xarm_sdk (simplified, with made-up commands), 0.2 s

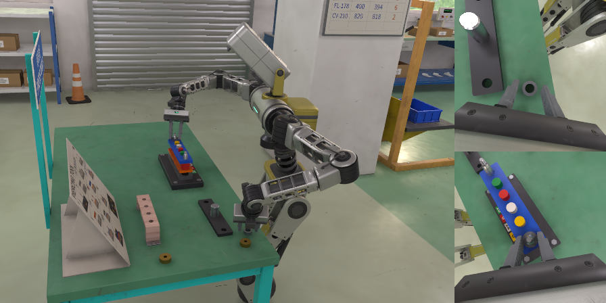R 424 -185 128, 9 49 -87, 99 -17 0, 29. L 196 390 26, -8 -49 -87, -99 16 0, 46. Base. Camera 505 1631 861, -16 -90 -40, -99 15 6
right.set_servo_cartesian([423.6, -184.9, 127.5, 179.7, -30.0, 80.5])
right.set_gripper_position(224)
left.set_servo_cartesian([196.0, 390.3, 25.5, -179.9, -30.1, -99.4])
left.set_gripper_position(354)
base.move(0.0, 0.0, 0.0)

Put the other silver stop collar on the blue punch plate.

right.set_servo_cartesian([423.5, -184.9, 127.2, 179.7, -29.9, 80.4])
right.set_gripper_position(0)
left.set_servo_cartesian([195.8, 390.2, 18.0, -179.9, -30.0, -99.4])
